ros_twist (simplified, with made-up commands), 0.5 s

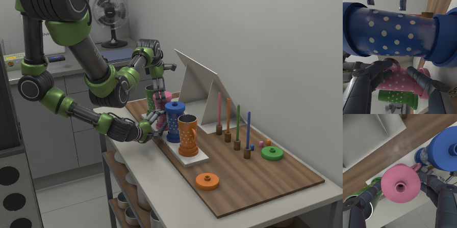R 508 234 1077, 14 -8 -99, -47 -88 0, 73, tips 0 -44 145, 12 45 146, -12 46 147. L 490 175 997, 93 34 14, 13 5 -99, 30, tips 0 24 146, 12 -23 147, -12 -23 147. Base. Camera -38 -1155 1698, 35 83 -43, 91 -40 -4

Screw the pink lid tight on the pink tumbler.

right_twist: {linear: {x: 0.000, y: -0.001, z: 0.002}, angular: {x: 0.01, y: 0.00, z: 0.03}}
right_gripper: {position: 0.077}
right_thumb: {thumb_x: 0.000, thumb_y: -0.034, thumb_z: 0.003}
right_index: {index_x: 0.000, index_y: 0.024, index_z: 0.001}
right_middle: {middle_x: 0.000, middle_y: 0.028, middle_z: 0.001}
left_twist: {linear: {x: 0.000, y: 0.000, z: 0.000}, angular: {x: 0.00, y: 0.00, z: 0.00}}
left_gripper: {position: 0.030}
left_thumb: {thumb_x: 0.000, thumb_y: 0.000, thumb_z: 0.000}
left_index: {index_x: 0.000, index_y: 0.000, index_z: 0.000}
left_middle: {middle_x: 0.000, middle_y: 0.000, middle_z: 0.000}
cmd_vel: {linear: {x: 0.000, y: 0.000}, angular: {z: 0.000}}
